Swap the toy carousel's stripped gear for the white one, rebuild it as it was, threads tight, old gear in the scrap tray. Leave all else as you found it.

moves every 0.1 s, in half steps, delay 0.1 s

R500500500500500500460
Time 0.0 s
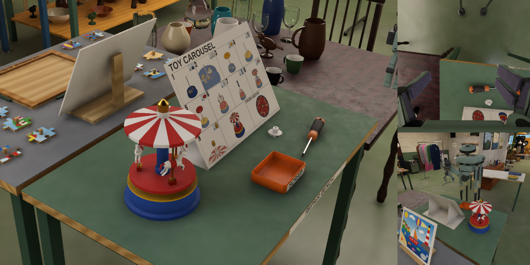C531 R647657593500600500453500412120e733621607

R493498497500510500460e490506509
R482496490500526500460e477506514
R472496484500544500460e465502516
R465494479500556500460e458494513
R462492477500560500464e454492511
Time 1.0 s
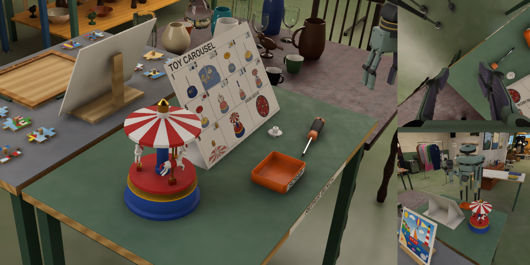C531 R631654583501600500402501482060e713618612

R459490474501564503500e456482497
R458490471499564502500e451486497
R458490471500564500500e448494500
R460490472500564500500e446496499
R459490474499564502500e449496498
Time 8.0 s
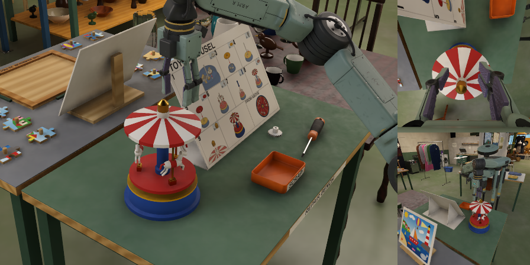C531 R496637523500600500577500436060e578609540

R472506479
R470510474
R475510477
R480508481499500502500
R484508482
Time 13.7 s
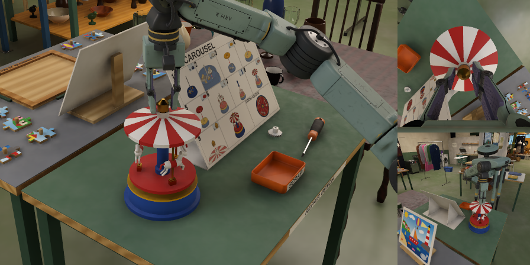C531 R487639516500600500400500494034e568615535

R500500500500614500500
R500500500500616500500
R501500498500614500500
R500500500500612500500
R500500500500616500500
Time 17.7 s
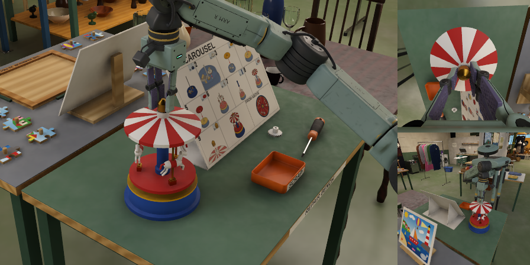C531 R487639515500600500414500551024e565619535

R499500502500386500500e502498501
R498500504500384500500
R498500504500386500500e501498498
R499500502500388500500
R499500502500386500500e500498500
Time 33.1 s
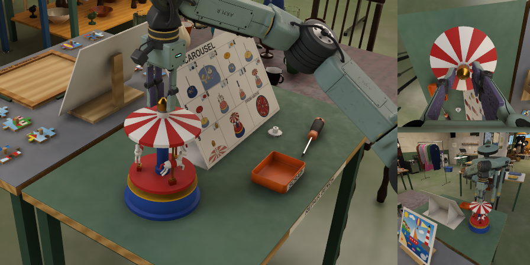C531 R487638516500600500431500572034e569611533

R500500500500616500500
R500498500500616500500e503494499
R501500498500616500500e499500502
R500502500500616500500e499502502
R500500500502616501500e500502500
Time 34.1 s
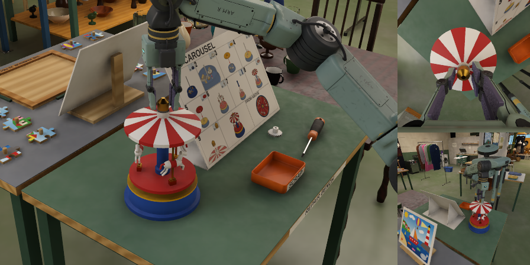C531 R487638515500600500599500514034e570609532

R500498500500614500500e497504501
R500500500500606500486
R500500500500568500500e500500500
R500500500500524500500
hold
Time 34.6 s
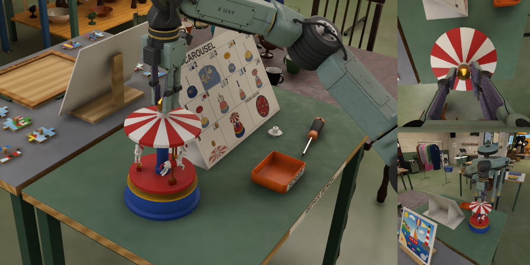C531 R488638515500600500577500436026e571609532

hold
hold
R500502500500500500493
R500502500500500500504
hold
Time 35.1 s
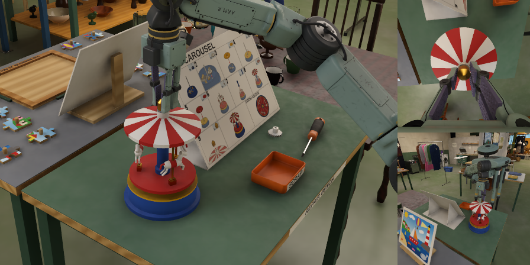C531 R487638515500600500577500436025e570609532

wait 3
R500502500500452500500
R500502500500402500500
R500500500500388500500
R500500500500386500500
R500500500500384500500
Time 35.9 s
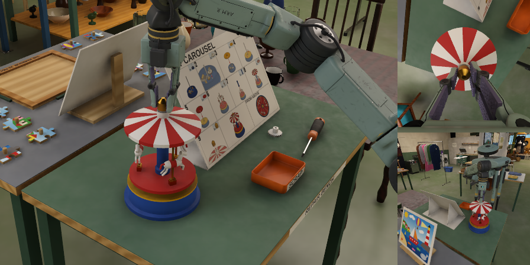C531 R487638515500600500599500487025e569611533

R500500500500386500500
R500500500500386500500
R502502501500386500500
R502502501500384500500
R501500503500384500500
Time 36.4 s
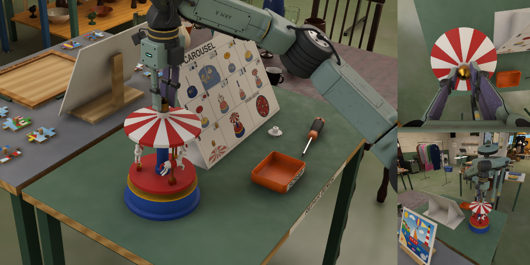C531 R487638515500600500557500582025e567615534

R501500503500386500500
R501500503500386500500
R501500503500384500500
R501500503500386500500
R501500503500386500500e499502502
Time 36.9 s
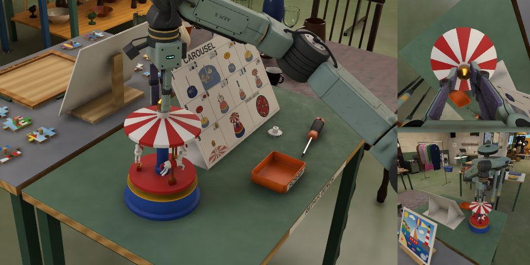C531 R487638515500600500453500588025e566618535

R501500503500384500500e502496501
R499500502500388500500
R499500502500386500500e501498498
R499500502500386500500
R499500502500384500500e500498500
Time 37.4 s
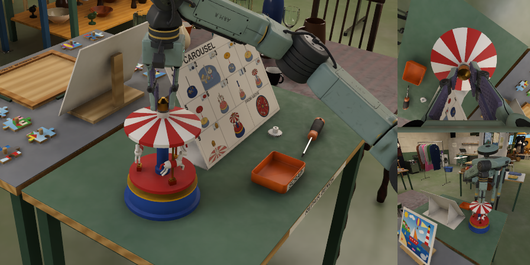C531 R488638515500600500400500499025e566618535

R499500502500384500500
R499502502500386500500e500498500
R499502502500384500500
R499500502500392500500e501498498
R499498502500434500500
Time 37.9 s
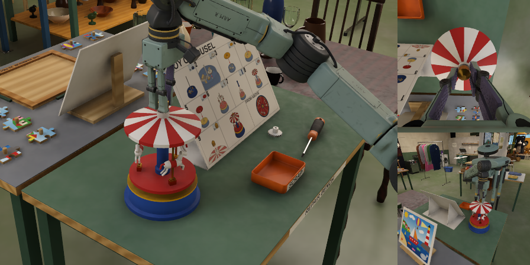C531 R488638515500600500455500411025e566618535

R500494500500476500500
hold
hold
hold
R500484500500502500500e505482489
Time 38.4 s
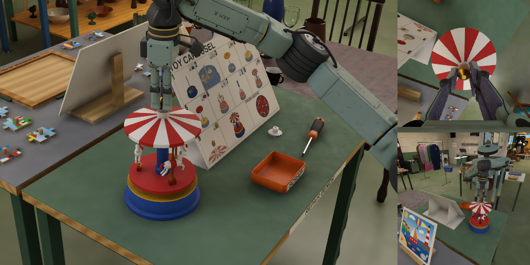C531 R488637515500600500483500401024e566617535

R502472501500506500500e509470484
R512468507502522501500e515470491
R521474511502538501500e522476505
R530482517500552500500e532482518
R535490519498562499500
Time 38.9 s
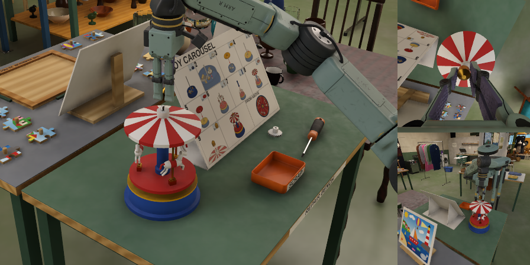C531 R490631517500600500468500405024e569611533

R537500520498566499500
R537504520500566500500
R537508520500566500500
R537512520500566500500
R537516520498566499500
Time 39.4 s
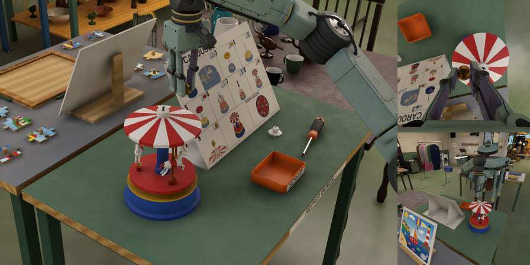C531 R500631522499600500419500442024e580608541

R537518520498566499500e540500528
R537522520500566500500e539506532
R535526519501564498500e532518533
R535530519498566499500e534520534
R535532519498566499500e533528536
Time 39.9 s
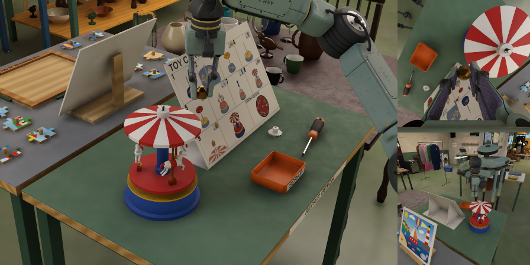C531 R510637527499600501400499500024e591609550

R536536517500568500500e534522532
R531540515500566500500
R526546511499566497500e532514522
R520546509498566499500e521524522
R515544506500566500500e520514515
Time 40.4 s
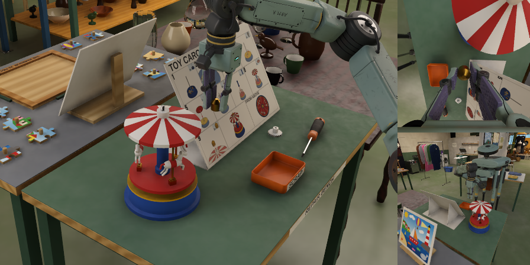C531 R519648532500600500420500559024e601614558

R512544503500568500500e515518515
R509538499500566500500e508524516
R506538500500566500500
R506534500500564500500
R508532501500564500500e507516509
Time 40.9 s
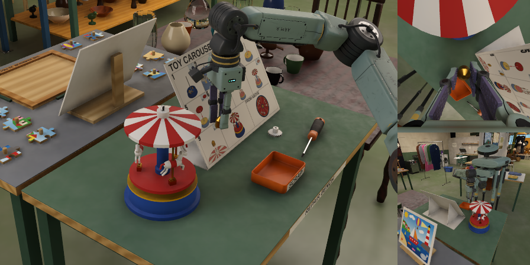C531 R522661532500600500476500597024e606618562

R507532503500566500500e505522513
R507534503500566500500e510510508
R508534501500566500500e506520511
R508538501500566500500e508524512
R509544504500566500500e514510508
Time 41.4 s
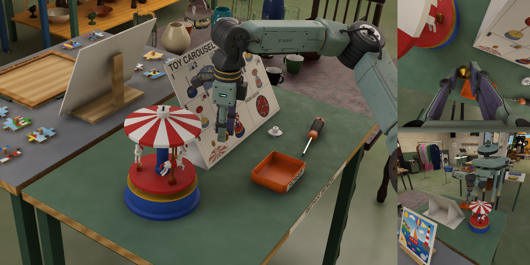C531 R524669533500600500531500595024e607623564

R511548505500566500500e517506507
R511558505500564500500e511532515
R511570505500562500500e507544518
R507576503500546500500e507534514
R504572502500528500500e505522509
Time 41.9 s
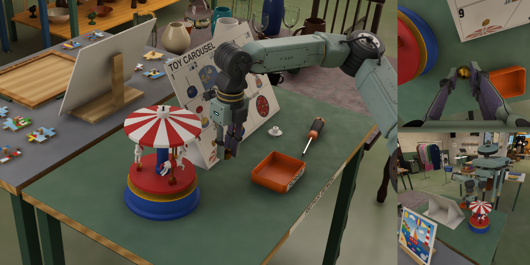C531 R527685534501600500581500559024e610629568

R502562501500514500500e501522507
R502544501
R500528500
R500518500
R500508500
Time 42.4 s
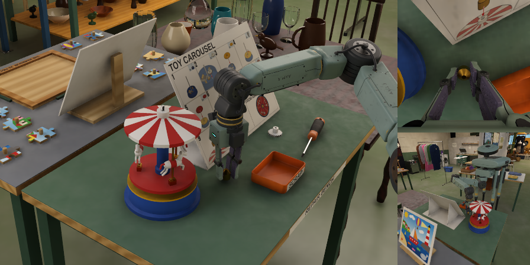C531 R527699534501600500588499548024e610635569

hold
hold
R500502500500500500517
hold
hold
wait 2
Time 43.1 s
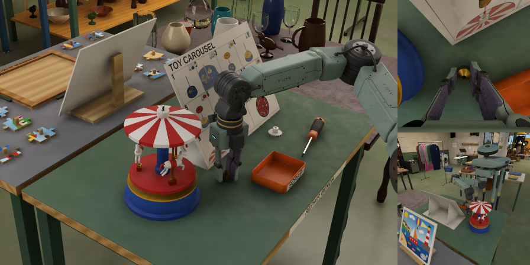C531 R527701534500600500588500548027e610635570

hold
hold
hold
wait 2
R500478500
R500456500500500500503
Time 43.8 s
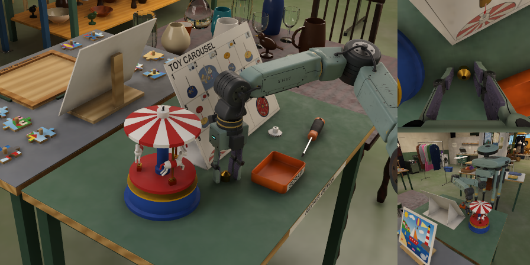C531 R527701534500600500588500548042e610635570

R499438497
R498428490502494501500
R494412478504482502500
R494398469506470502500
R496394464505458504500
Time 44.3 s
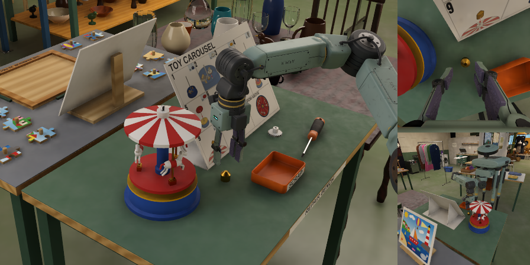C531 R527683532499600501585500553045e610627567

R494390463507450505500
R485390468508446508500e478470480
R476396470507446509500e471478481
R456404475506450511500
R436410477506456511500
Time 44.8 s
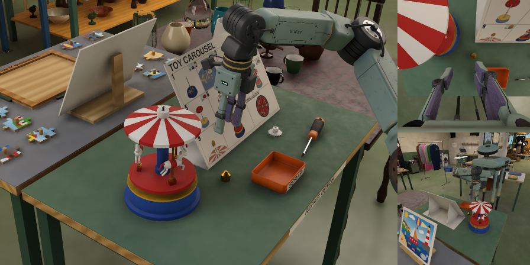C531 R523653523491599506552500585045e605617561

R417424476506464511500
R407444478505474513500
R402460480503482512500
R407474483502490510500
R431490488501494507500
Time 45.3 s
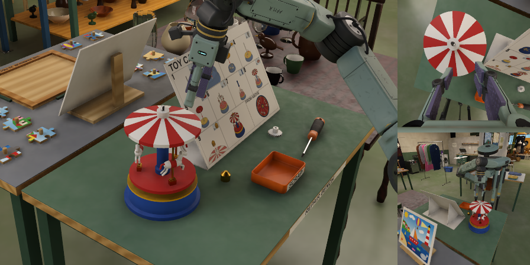C531 R501634517479598505524500597045e588612550

R453500493501498507500
R478504500
R494502500
hold
hold
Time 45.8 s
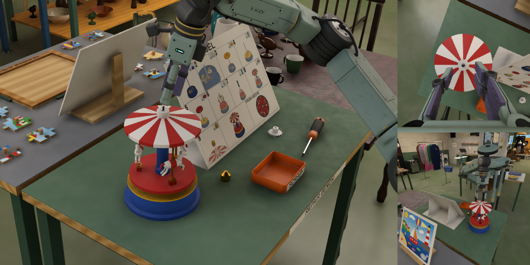C531 R491632515475597506522500598045e581611545

R495516502
R488532502
R488538502
R491536501
R493528501
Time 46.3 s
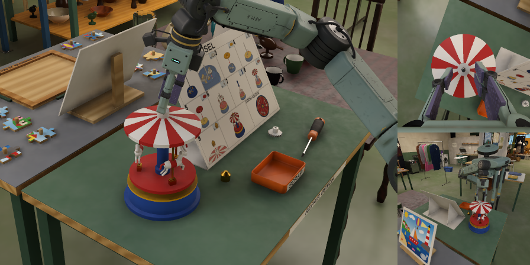C531 R489639515475597506522500598045e580614546

R495520502
R496510500
R498504499
hold
R500500500500500500475
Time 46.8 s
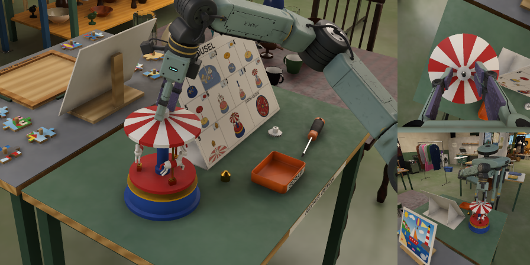C531 R488643515475597506522500598045e580616547

hold
hold
hold
hold
hold
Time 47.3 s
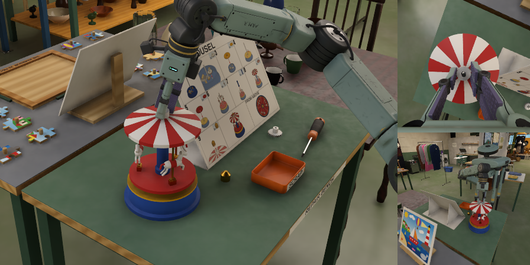C531 R488643515475597506522500598027e580616547

hold
hold
R500500500500500500490
hold
hold
hold
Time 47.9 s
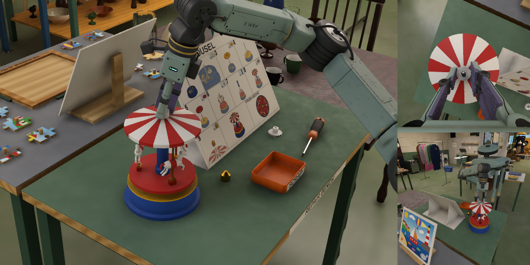C531 R488643515475597506522500598027e580616547

hold
R500476500
R500452500
R503438499
R503438499
R499444502
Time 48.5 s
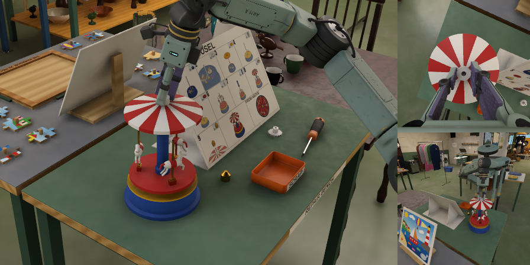C531 R488633515475597506522500598027e579612544

R496448505
R485446515
R472446531e468490458
R461462546
R453486556500502500500
